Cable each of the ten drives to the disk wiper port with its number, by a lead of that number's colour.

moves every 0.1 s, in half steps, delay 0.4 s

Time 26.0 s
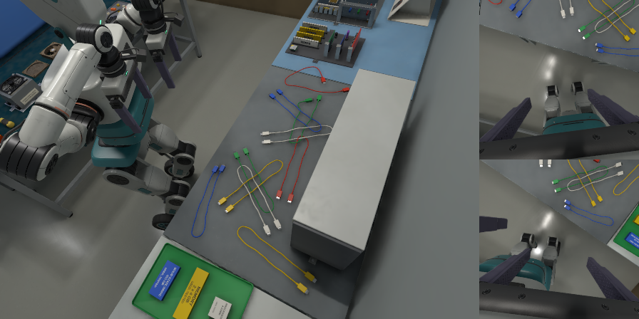C559 R401664391500600500495500400128e375612323 L418672443500600500495500400128e424624516

hold
B504500500
B514500500
B528500500
B541500500
B551500500
B557500500
B560500500
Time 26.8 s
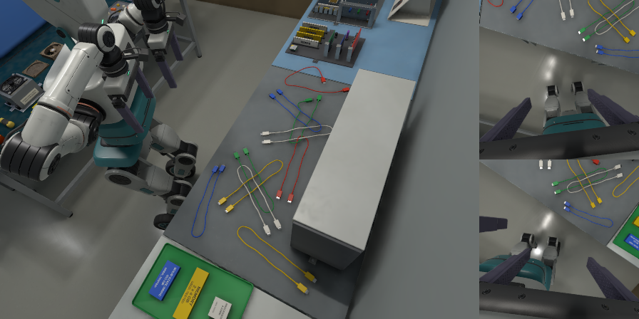C559 R407664391501600500495500400128e381612322 L423672443500600500495500400128e430624516

B559500499
B554500499
B545500500
B534500500
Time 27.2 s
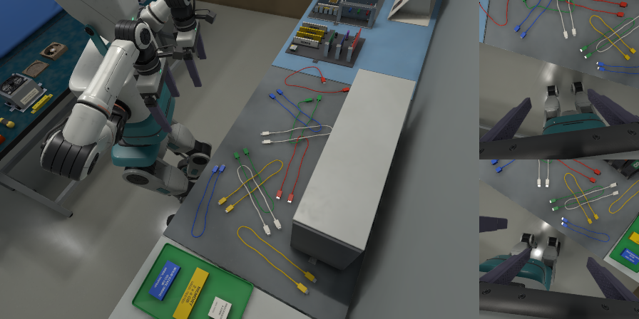C559 R428664390500600500495500400128e399612321 L445672442500600500495500400128e447624515

B522500500
B509500499
B500500492
B498500478
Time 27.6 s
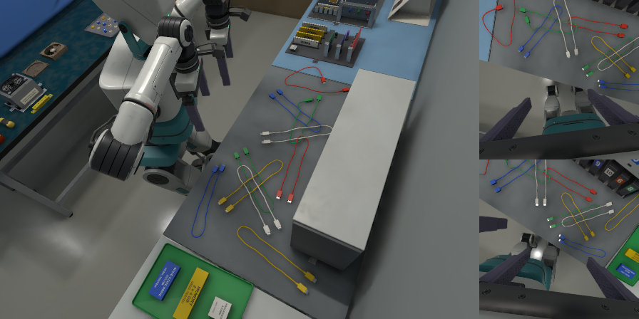C559 R451664389500600500495500400128e423612320 L468672440499600500495500400128e472624513

B499500462
B500500448
R500500498 L500500498 B501500439
L498500498 B501500434
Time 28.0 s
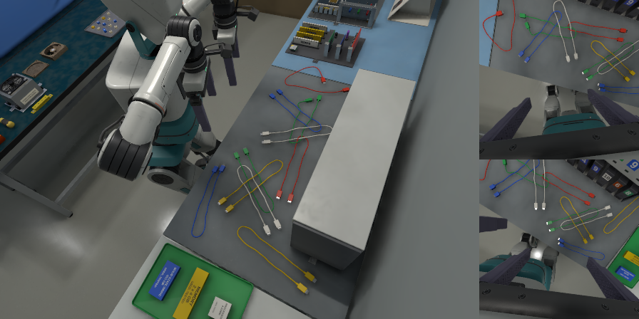C559 R453664387500600500492500400128e425612319 L471672438500600500491500400128e480624510

B501500432
B500500435
B500500442
B500500452
